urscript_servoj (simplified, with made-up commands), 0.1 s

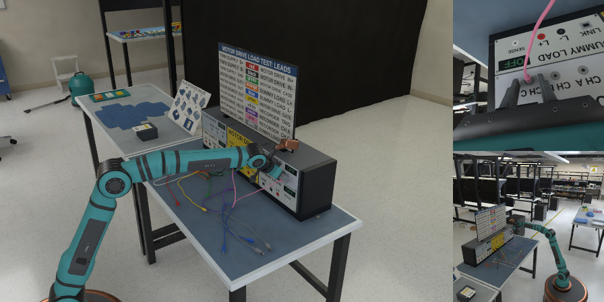R joints 23 22 73 16 42 -23, 975 -335 189, 70 -9 -71, 13 99 0, 38. Camera -126 -1305 1070, 56 69 -46, 77 -64 -2
servoj([0.3933, 0.3869, 1.2662, 0.2774, 0.7377, -0.3959])
rq_move(168)

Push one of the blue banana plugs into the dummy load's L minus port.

servoj([0.3958, 0.3720, 1.2773, 0.2797, 0.7372, -0.3989])
